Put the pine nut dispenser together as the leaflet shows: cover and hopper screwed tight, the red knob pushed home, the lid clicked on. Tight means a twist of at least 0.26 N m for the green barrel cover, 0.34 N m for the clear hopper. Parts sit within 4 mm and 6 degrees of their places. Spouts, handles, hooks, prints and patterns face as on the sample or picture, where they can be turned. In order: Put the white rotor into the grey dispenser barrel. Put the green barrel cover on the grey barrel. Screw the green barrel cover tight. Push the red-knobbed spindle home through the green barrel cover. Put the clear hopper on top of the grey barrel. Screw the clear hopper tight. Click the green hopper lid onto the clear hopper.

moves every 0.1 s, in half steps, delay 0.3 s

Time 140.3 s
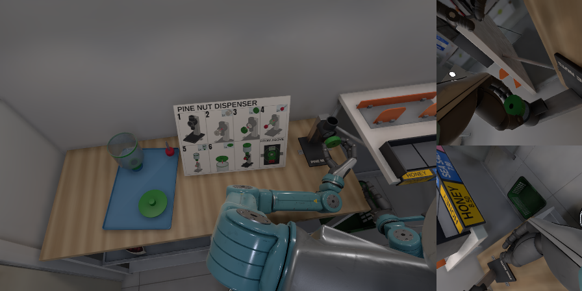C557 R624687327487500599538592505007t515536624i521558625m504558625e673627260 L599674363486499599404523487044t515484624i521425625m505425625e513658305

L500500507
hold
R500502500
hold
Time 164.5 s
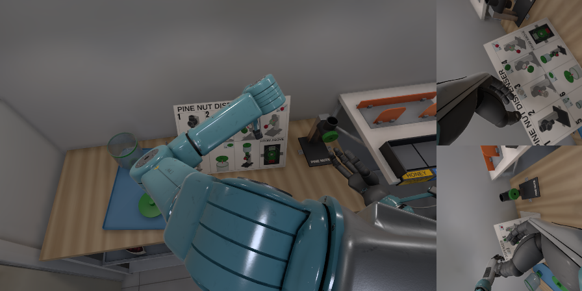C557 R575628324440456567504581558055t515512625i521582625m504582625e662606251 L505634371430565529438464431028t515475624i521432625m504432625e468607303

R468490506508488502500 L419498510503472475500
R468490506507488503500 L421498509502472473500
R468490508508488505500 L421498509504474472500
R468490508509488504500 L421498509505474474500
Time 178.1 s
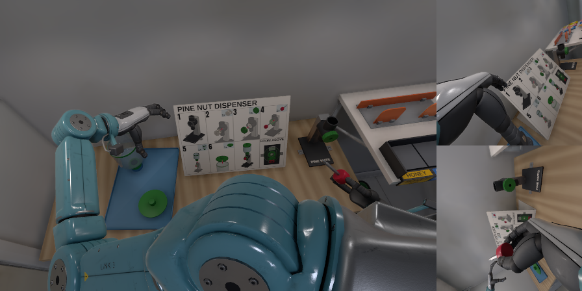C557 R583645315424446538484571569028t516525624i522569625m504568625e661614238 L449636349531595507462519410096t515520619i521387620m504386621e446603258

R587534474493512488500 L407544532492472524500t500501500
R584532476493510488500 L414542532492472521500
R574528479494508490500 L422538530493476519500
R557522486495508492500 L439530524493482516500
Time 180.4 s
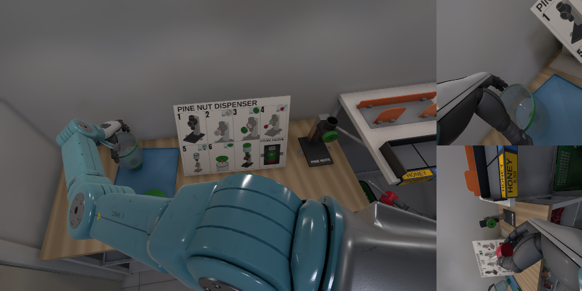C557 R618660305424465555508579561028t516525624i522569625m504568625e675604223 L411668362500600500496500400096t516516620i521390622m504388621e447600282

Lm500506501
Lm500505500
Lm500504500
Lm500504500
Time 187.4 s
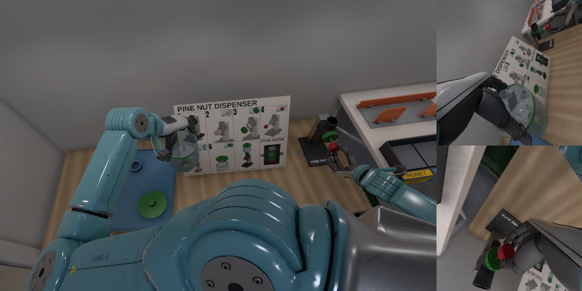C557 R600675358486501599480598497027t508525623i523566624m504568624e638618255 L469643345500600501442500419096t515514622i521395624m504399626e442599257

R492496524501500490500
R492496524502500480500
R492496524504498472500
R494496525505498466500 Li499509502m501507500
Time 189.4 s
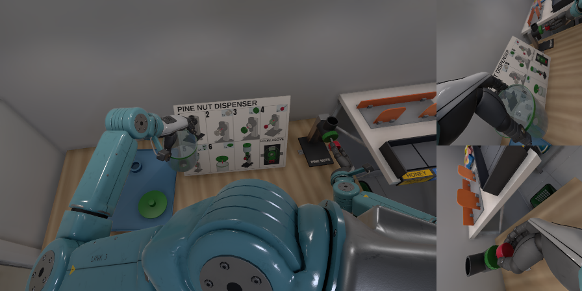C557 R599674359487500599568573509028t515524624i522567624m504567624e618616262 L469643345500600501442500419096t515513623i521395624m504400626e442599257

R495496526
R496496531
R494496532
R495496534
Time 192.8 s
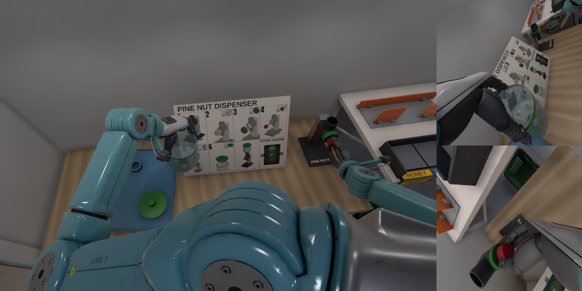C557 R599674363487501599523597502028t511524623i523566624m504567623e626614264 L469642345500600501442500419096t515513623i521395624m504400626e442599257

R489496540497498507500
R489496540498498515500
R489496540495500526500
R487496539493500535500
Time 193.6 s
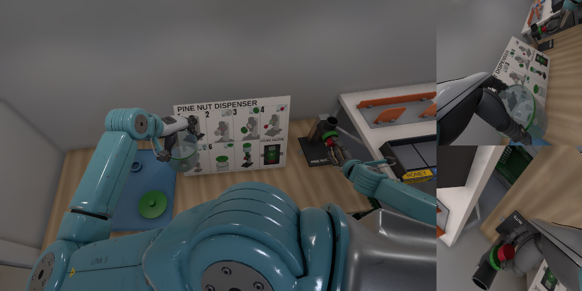C557 R600675364487500599504600500027t506523623i523564623m504567623e629614263 L469642345500600501442501419096t515513623i521395624m504400626e442599257

hold
hold
hold
R482492532
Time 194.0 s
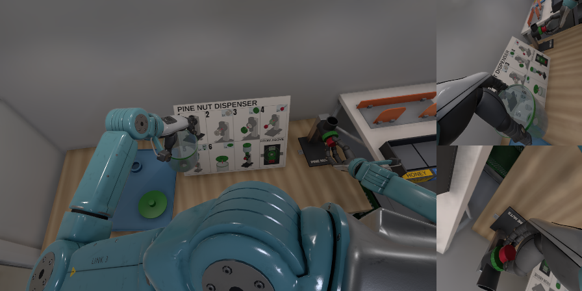C557 R600675364487501599485599497026t501524622i522562623m504568623e633613263 L469642345500600501442500419096t516513623i521395624m504400626e442599257

R485494528
R489498524
R493500516t513530492i499487495m500491498 Lt499481504i500507502
R496500512501502502500t505511499i499495499m500497500
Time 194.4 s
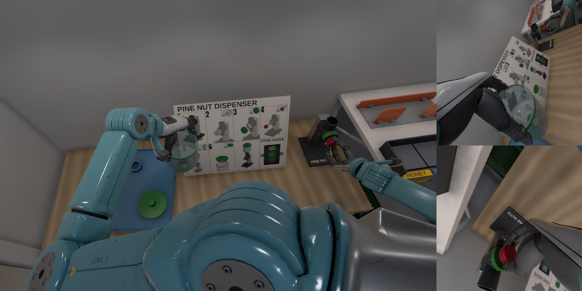C557 R600675364487501599485599497026t501524622i522562624m504568624e634613263 L469642345500600501442500419096t516513623i521395624m504400626e442599257

R496500509500502500500t500499500i500501500m500501500
R497500507i500502500
Rt501500500i500503500m500502500
Rt501499500i500503500m500503500
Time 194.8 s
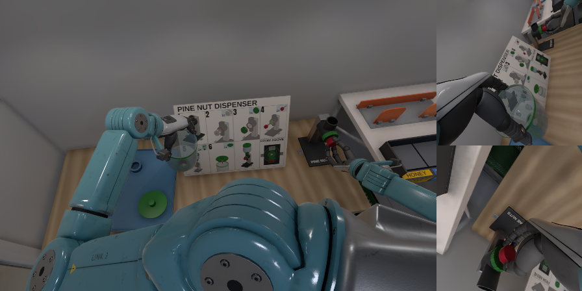C557 R600675364487501599484599497027t500522622i522562624m504568624e635614262 L469643346500600500442500419096t515513623i521395624m504400626e442599257

R497500502t504495500i500508501m500507500
R498500497501500497500t511492502i499514502m500509501
R501500490500500493500t512495502m500506501
R501500483503500482500t509499502i499506501m500502501
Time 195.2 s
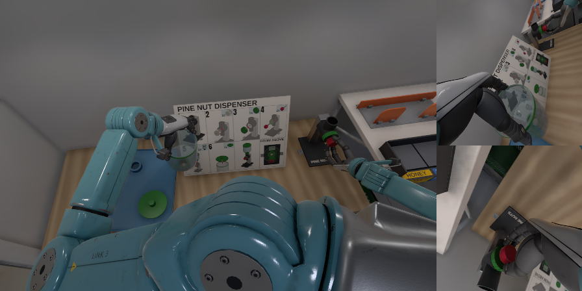C557 R600675364487501599484599497032t499521622i522564624m504570624e634614262 L469643346500600500442500419096t515513623i521395624m504400626e442599257

R501498478505500474500t505501501i500501500
R499498475506500468500
R499496475505500466500t502501500
R499496479505500474500
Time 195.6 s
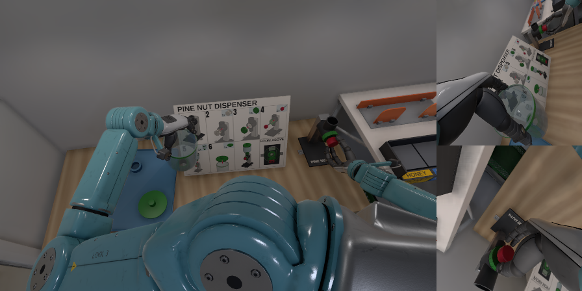C557 R600675362487501599494600498048t512515624i521578626m504578625e635615260 L469643346500600500442500419096t515513623i521395624m504400626e442599257

R500498486504500483500
R500500493504500491500
hold
hold
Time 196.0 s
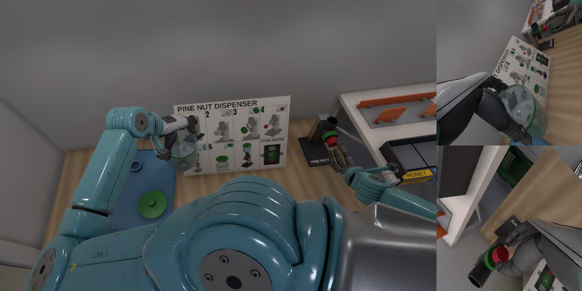C557 R600674357487500599514599502047t514516624i521577625m504578625e635617257 L469643346500600500442500419096t515513623i521395624m504400626e442599257

Rt501503500i500497500m500497500
Rt501508500i500491500m500492500
Rt500512500i500488500m500488500
Rt500511500i500487500m500488500
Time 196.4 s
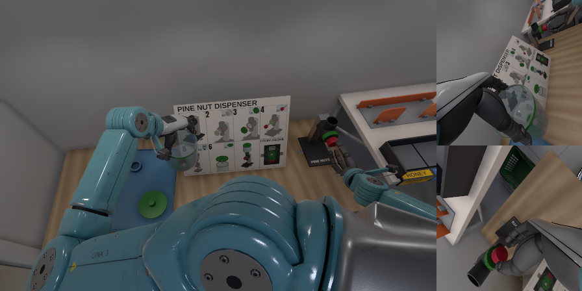C557 R600674357487499599517598503047t515516624i521577625m504578625e634618257 L469643346500600500442500419096t515513623i521395625m504400626e442599257

Rt500510500i500488500m500488500
Rt500510500i500494500m500495500
Rt500503500i500495500m500495500
Rt500504500m500497500
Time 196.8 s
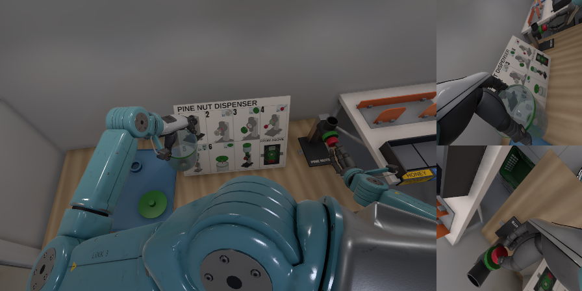C557 R600674357487499599517598503024t515527624i521565626m504566625e634618257 L469643346500600500442500419096t515513623i521395625m504400626e442599257

Rt500503499i499496499m500498499
Rt501513496i499491497m501496498
R501500502t500502500i500499500m500499500
R500500504t500506498i500497498m500498499
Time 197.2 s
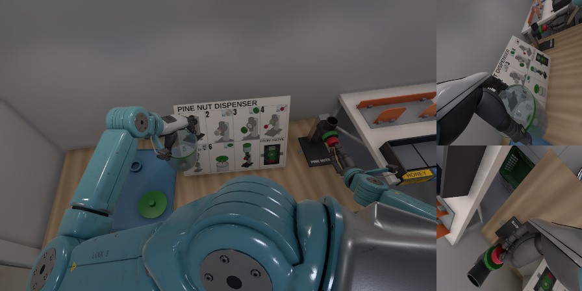C557 R600674357487499599517598503008t515535624i521557626m504558625e634618257 L469643346500600500442500419096t515513623i521395625m504400626e442599257

R500500507t500496502i500504501m500501501
R497500511
R498498515
R497498518t500499500 Lt499481504i499506502m502507501
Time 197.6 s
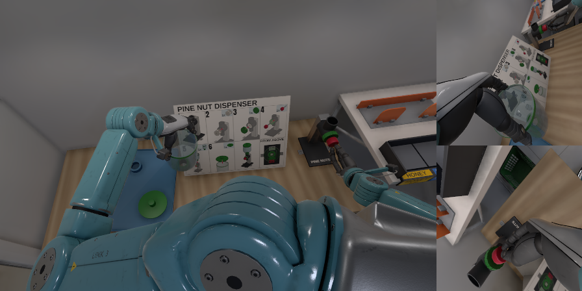C557 R600674357487499599517598503000t515541623i521553624m504556624e634618257 L469643346500600500442500419096t515513623i521395625m504400626e442599257

R498496523
R496494531t499499500
R496494535 Lt500482504i499508502m500509500
R496492538
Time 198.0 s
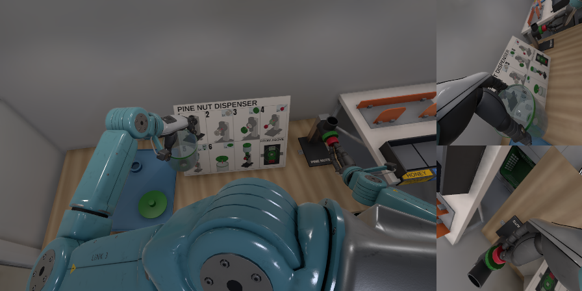C557 R600674358487499599517598503004t516537624i521556625m504557625e633617258 L469643345500600501442500419096t515512623i521395625m504400626e442599257

R494492539i501502500
hold
hold
R494494536497498499500
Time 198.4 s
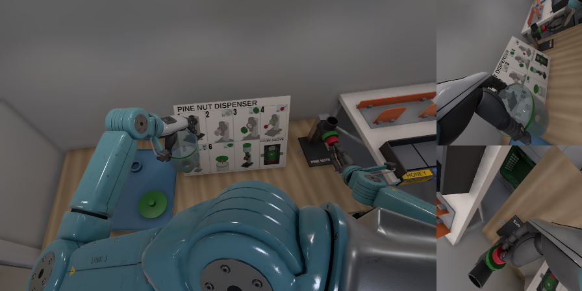C557 R600674359488499599517598503004t515537624i521556625m504556625e631617259 L469643345500600501442500419096t515511623i520395624m505398626e442599257

Rt500505499i499498500m500499500
Rt501510497i499494498m500497499
R494494536t501513495i499492497m500496498
R495496534t501511497i500495498 Lt501484503m500511500
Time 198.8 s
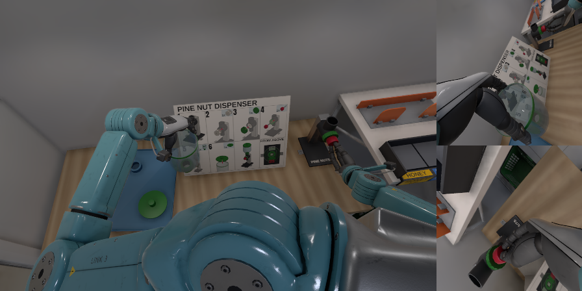C557 R600674359487499599517598503004t515537624i521556625m504556625e631617259 L469643345500600501442500419096t515511623i520395624m504398626e442599257

R498500527m500499500
R499498517t501509497i500496499m500499500
R499496506 L501502506
R500496493t501506498i499497499 L510500505500498500500
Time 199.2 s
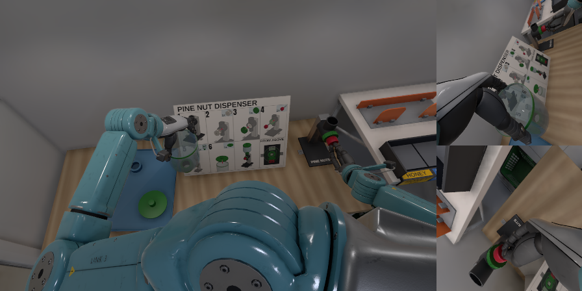C557 R600674360487499599517598503000t515543622i521551623m504553623e631616260 L469643345500600501442500419096t515511623i520395624m504399626e442599257

R499496479t501504499i499498499m500501500 L528498504500494500500
R501498471502500499500t500493503i500504502m500505502 L553498502500490500500
R501498471503500498500m500504502 L578498503500488500500t498484503i500507502
R499496479502498496500 L596498506500484500500
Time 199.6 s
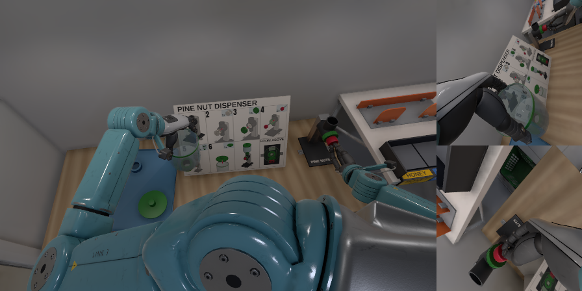C557 R599673359487500599517598502000t515544622i521553624m504552623e633617259 L470643346500600500443500418096t516511623i520396624m504399626e442599257

R498494485502498496500i500501500 L606498507500482500500
R498492489t500499500 L610498507500480500500
R499492487503500498500 L610496507499480498500
R497492488502500496500 L611494508501480497500
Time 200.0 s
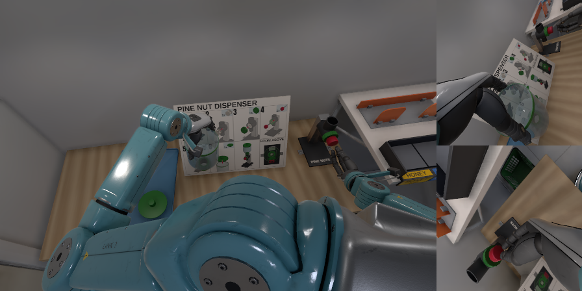C557 R599673353486499599519598504004t515537625i521557626m504556625e637618255 L487643347499600500452500413096t515511623i520396624m504399626e445602261

R497492488502500496500 L609492512502480499500
R497492488502498496500 L605486517500480500500
R499494487503498498500 L602478524500480500500e597546569
R497494488503500498500 L600470532502480499500
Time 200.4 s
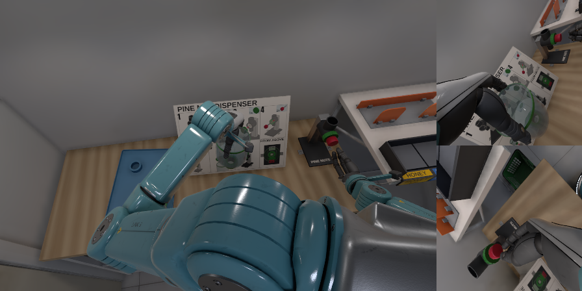C557 R599671351486498599522598505005t515537625i521557626m504556625e638619253 L511642348500600500465500406096t515511623i520396624m504399626e454611272

R497492488502500496500 L597462538502482499500
R497492488502500496500 L593458543500482500500
R499492487502500496500 L591456547500482500500
R497492488503498498500 L592456546502482499500
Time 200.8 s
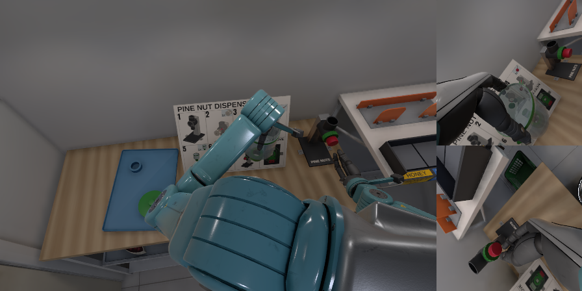C557 R598669348485496599524597508005t515537625i521557626m504556625e639619251 L532638354500600500479500402096t515511623i520396624m504399626e474620286

R497492488503498498500 L591456544502482499500
R497492488502500496500 L591456544500482500500
R497492488502500496500 L591456544500482500500e582446564
R496490490 L592460542502482499500e564430568
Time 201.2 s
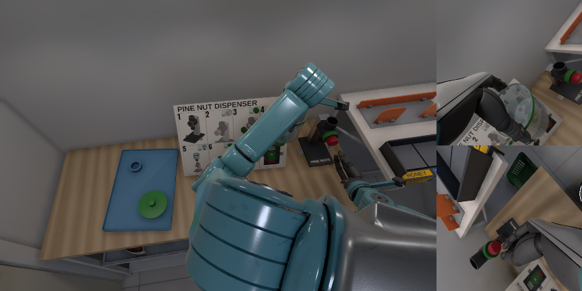C557 R597667346484494599526596510005t515537625i521557626m504556625e641620249 L552629363500600500493500400096t515511623i520396624m504399626e497620302

R497488492503500498500 L588464539502478499500e563424560
R497488495 L587470533502476499500e580430537
R497488495501500497500 L588476523502472499500e594438514
R497486495 L582486515501470497500t500485503i500507502e590440505
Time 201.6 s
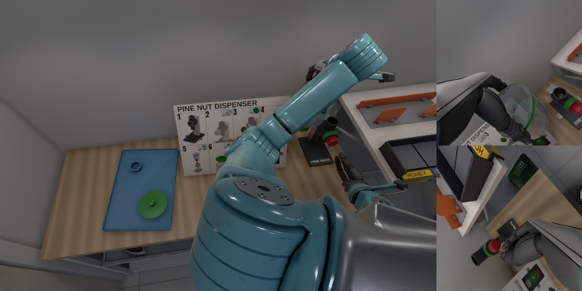C557 R597665343484493599528595511005t515537625i521557626m504556625e642620248 L572620372499600500507500400096t515511623i521396624m504399626e516609315

R498488497502498499500 L574492508501472497500e576438504
R499492498 L555496506502478499500e558446502
R497494499 L535496504502484499500e540458501
R497496499 L520498502500490500500e523472500
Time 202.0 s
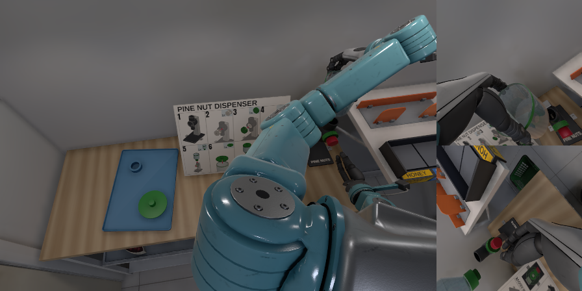C557 R596663342484493598529595512005t515537625i521557626m504556625e642620247 L589616377499600500528500404096t515511623i521396624m504399626e534594320

R499498498
hold
hold
hold
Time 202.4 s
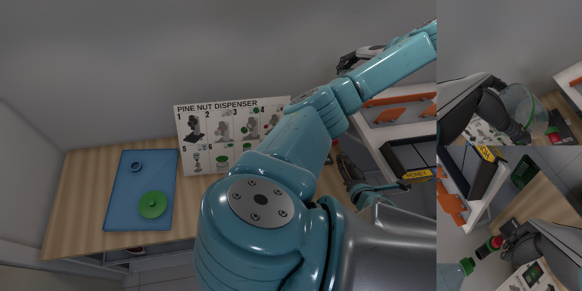C557 R596662342483492598529595513005t515537625i521557626m504556625e643620247 L597616377499600500538500407096t515511623i521396624m504399626e543585320

R500500500
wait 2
L501502497503500501500
L503506493507500500500
L505512490513500501500e491512501
L508516486515500502500e490514499
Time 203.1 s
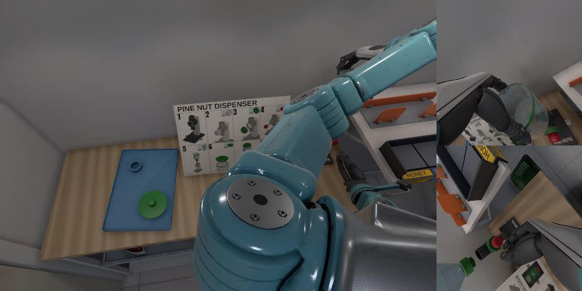C557 R596662342483492598529595513005t515537625i521557626m504556625e643620247 L597616377499600500538500407096t515511623i521396624m504399626e543585320

L508520486514500503500e493514497
L507518489511500503500e494510499
L505512492e496504500
L501508497e495498503
